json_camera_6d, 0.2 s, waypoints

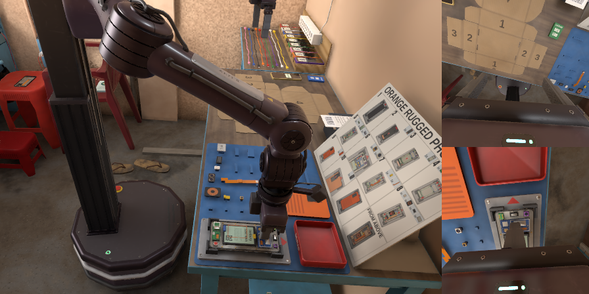R 100 196 701, -6 80 60, -3 60 -80, 0. L 130 -394 1026, -6 80 60, 16 60 -78, 110. Base. Camera 607, 6 -80 -60
{"right": {"position": [0.100, 0.196, 0.701], "rotation": [0.998, 0.068, 0.010, -0.032, 0.601, -0.798], "gripper": 0.000}, "left": {"position": [0.130, -0.394, 1.026], "rotation": [0.986, -0.046, 0.161, 0.156, 0.600, -0.784], "gripper": 0.110}, "base": [0.000, 0.000, 0.000]}

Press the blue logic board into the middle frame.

{"right": {"position": [0.099, 0.205, 0.708], "rotation": [0.998, 0.069, 0.014, -0.030, 0.602, -0.798], "gripper": 0.000}, "left": {"position": [0.131, -0.393, 1.025], "rotation": [0.986, -0.045, 0.162, 0.156, 0.603, -0.783], "gripper": 0.110}, "base": [0.000, 0.000, 0.000]}
